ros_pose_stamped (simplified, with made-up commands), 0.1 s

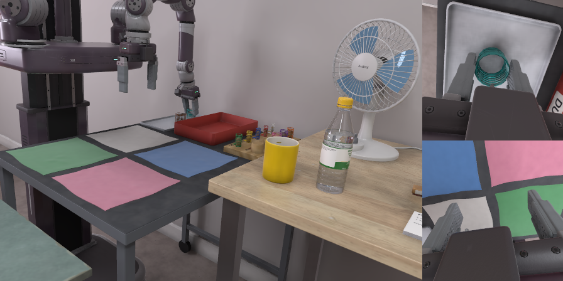R 350 -12 245, 0 0 -100, 0 -100 0, 94. L 59 563 39, 0 27 -96, 100 1 0, 46. Base. Camera 1158 -701 421, -58 76 -30, 78 62 7
right_pose: {position: {x: 0.3495, y: -0.0122, z: 0.2451}, orientation: {x: 1.000, y: 0.000, z: -0.001, w: 0.001}}
right_gripper: {position: 0.0940}
left_pose: {position: {x: 0.0592, y: 0.5630, z: 0.0385}, orientation: {x: -0.699, y: -0.702, z: -0.093, w: 0.096}}
left_gripper: {position: 0.0459}
base: {forward: 0.0000, left: 0.0000, turn_left: 0.000}

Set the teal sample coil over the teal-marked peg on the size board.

right_pose: {position: {x: 0.3495, y: -0.0123, z: 0.2451}, orientation: {x: 1.000, y: 0.000, z: 0.000, w: 0.000}}
left_pose: {position: {x: 0.0592, y: 0.5634, z: 0.0385}, orientation: {x: -0.699, y: -0.702, z: -0.095, w: 0.099}}
left_gripper: {position: 0.0444}
base: {forward: 0.0001, left: -0.0001, turn_left: 0.000}
